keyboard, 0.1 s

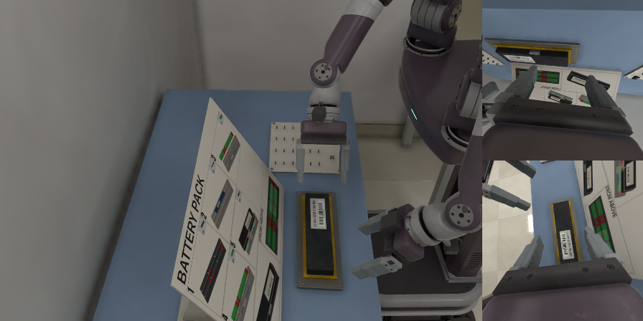R 144 756 710, -5 72 -69, -100 0 8, 80. L 208 785 544, -62 76 19, -28 1 -96, 94. Camera 896, -3 70 71, 100 4 0

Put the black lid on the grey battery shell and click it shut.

R> r1 w1
